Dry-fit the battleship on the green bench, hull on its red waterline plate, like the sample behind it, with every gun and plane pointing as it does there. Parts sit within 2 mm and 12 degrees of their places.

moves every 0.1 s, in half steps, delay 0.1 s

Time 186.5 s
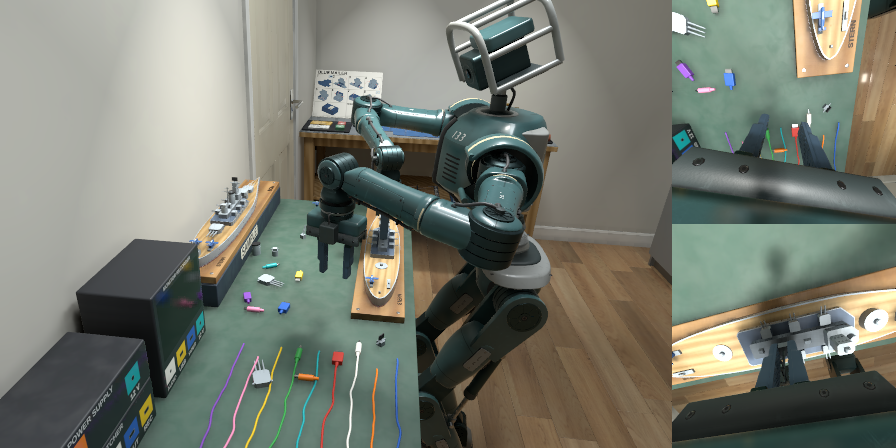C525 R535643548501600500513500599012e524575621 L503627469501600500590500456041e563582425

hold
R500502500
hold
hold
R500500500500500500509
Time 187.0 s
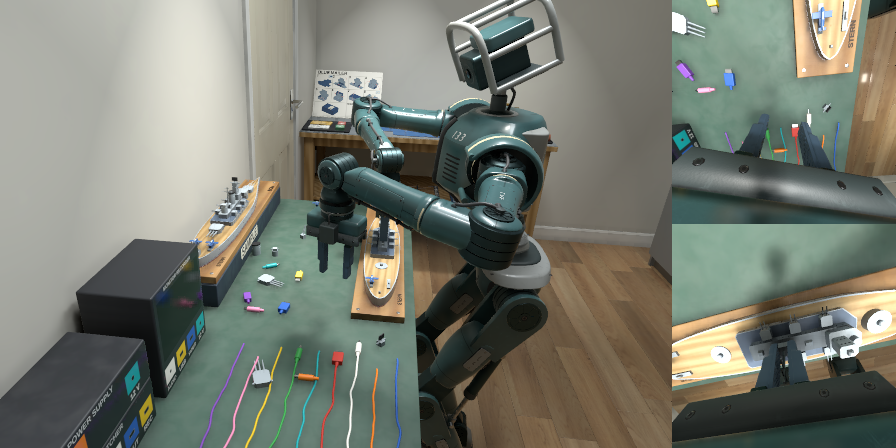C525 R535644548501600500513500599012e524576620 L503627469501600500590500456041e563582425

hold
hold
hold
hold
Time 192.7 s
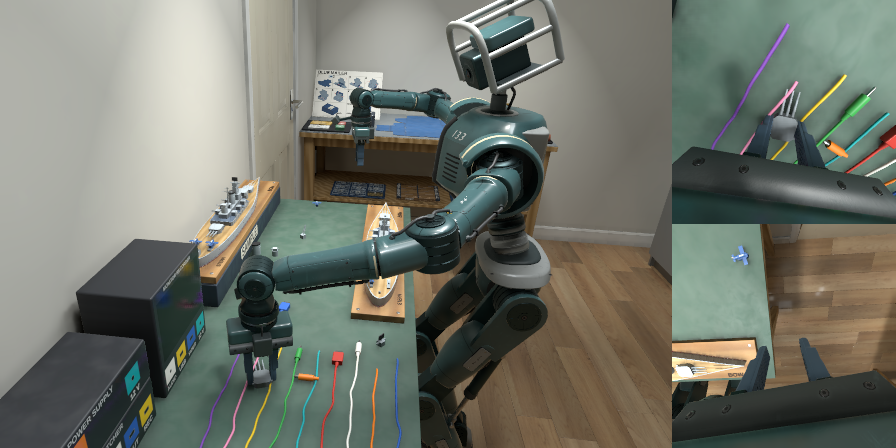C525 R522626658501600500493500600043e589581689 L470661429501600500596499527031e543591436

L516446536500502500500
L532450569500506500500
L544458598500508500500
L550468609500508500500
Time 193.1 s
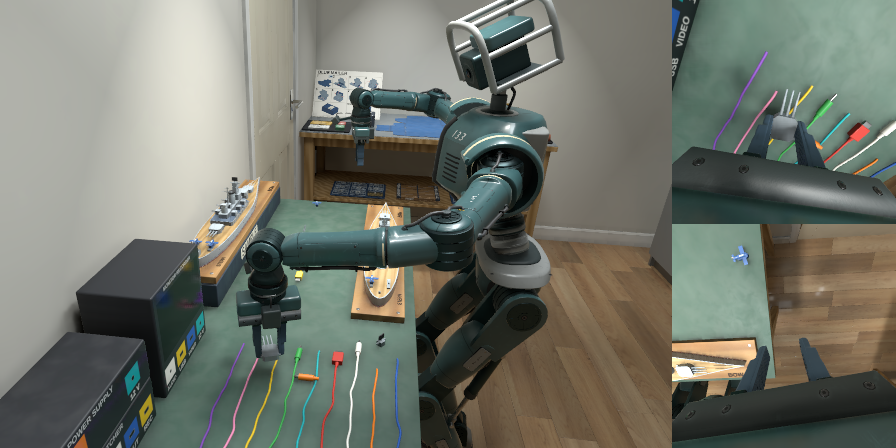C525 R522626658501600500493500600043e589581689 L474650439500600500597500524031e548587432

L552476616501508499500
L554480617501508499500
L552480616501508499500
L552480616501508499500e493490502
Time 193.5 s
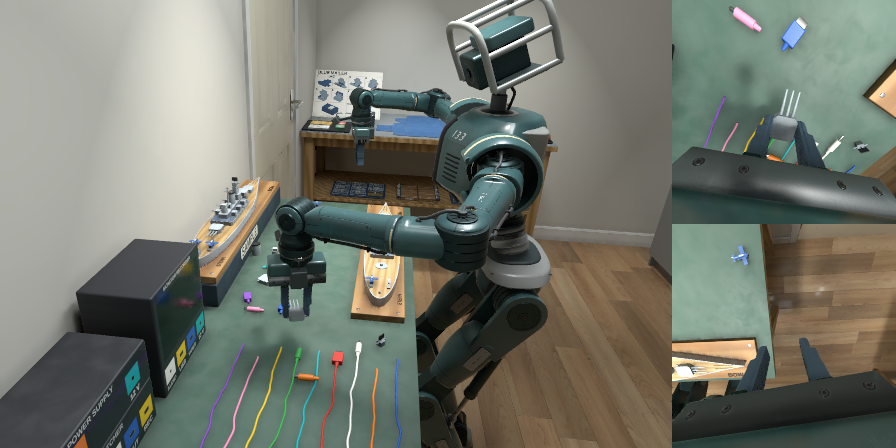C525 R522626658501600500493500600043e589581689 L485645462500600499598500518031e553586429

L554480617501508499500
L554478617501508499500
L552478616501508499500
L552480616501508499500
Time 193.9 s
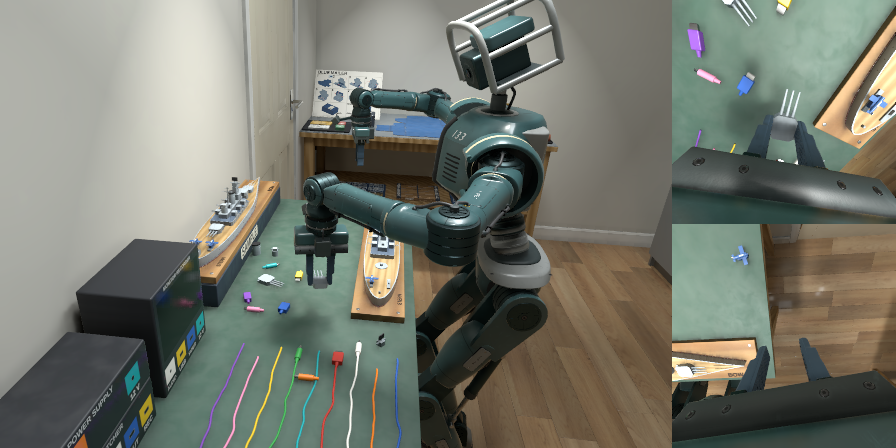C525 R522626658501600500493500600043e589581689 L496641486500600500599500513031e549584431

L552480616501508499500
L552478616501508499500e436488548
L552478616500508500500
L552478616500508500500
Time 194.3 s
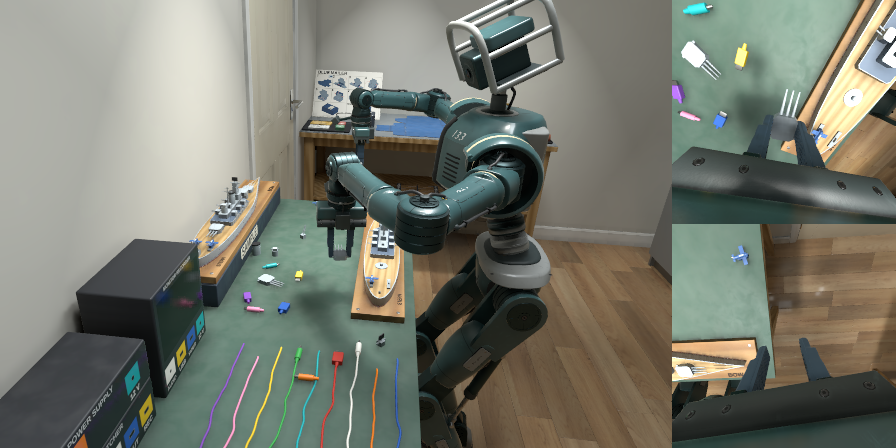C525 R522626658501600500493500600043e589581689 L507636510500600500600500507031e538584439

L552480616503508500500
L552480616503508500500
L552480616501508499500
L551478615500508500500e443478613
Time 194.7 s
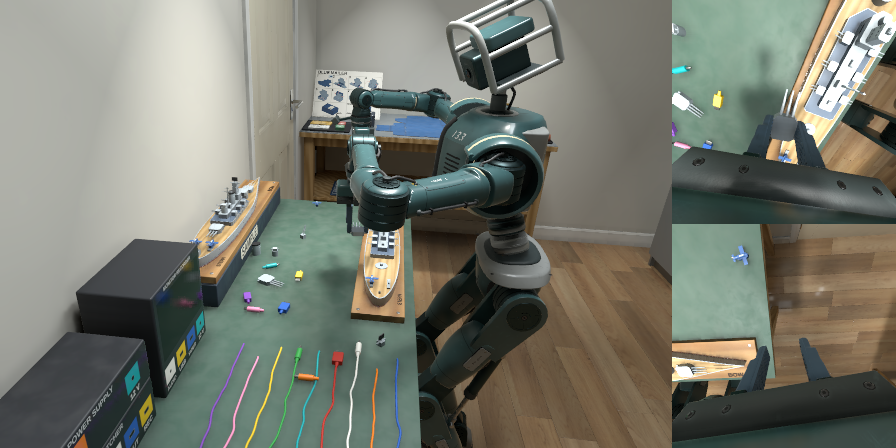C525 R522626658501600500493500600043e589581689 L518632534500600500600500501031e523582456

Re504492498 L551478615500508500500
L554478614500508500500
L555484616501508499500
L552498613503508500500
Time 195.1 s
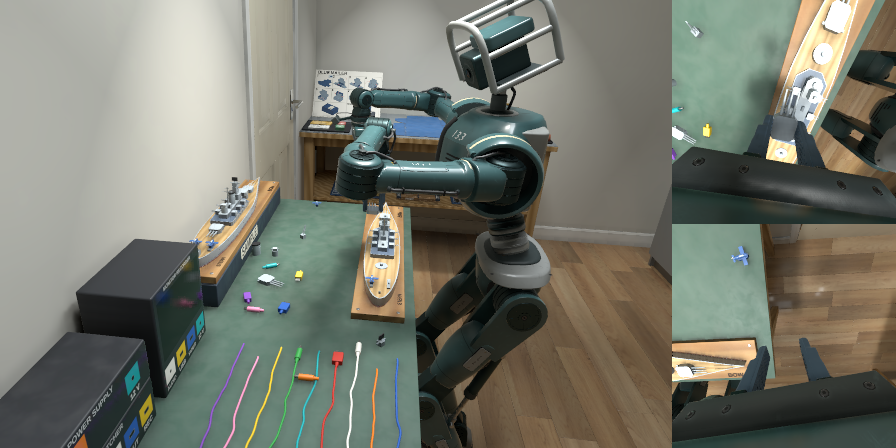C525 R522626658501600500493500600043e590580689 L529627558500600499600500495031e513577482

L545530604503508500500
L538562587503506500500
L526580555501504499500
L512576526
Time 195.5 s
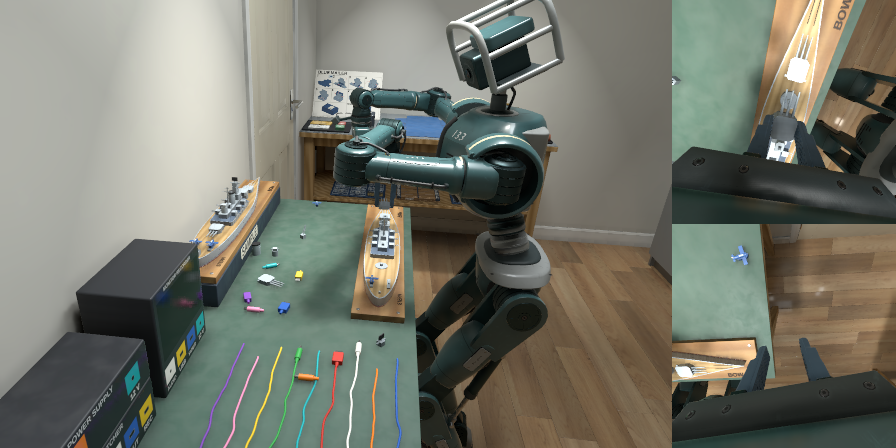C525 R522626658501600500493500600043e590580689 L538635578500600500600500491031e511579506

L502548507
L500518500
hold
hold
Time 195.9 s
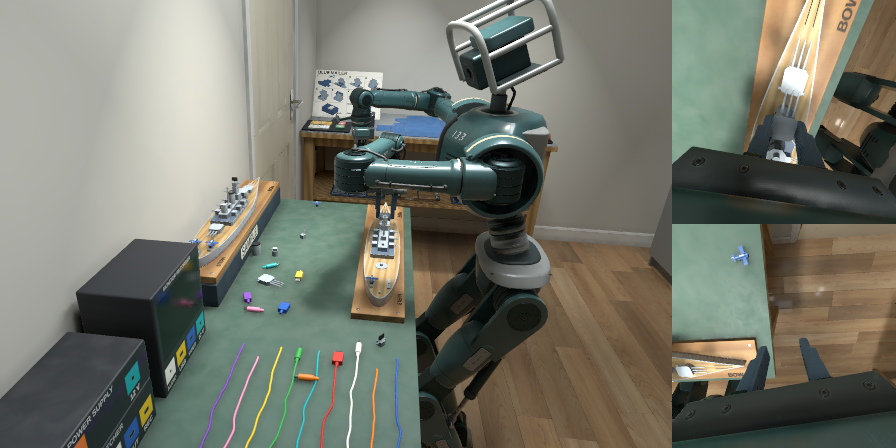C525 R522626658501600500493500600043e590580689 L539643580501600500600499490031e512585509

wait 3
L500506500500502500500
L499512501500504500500
L500514503
L500512500
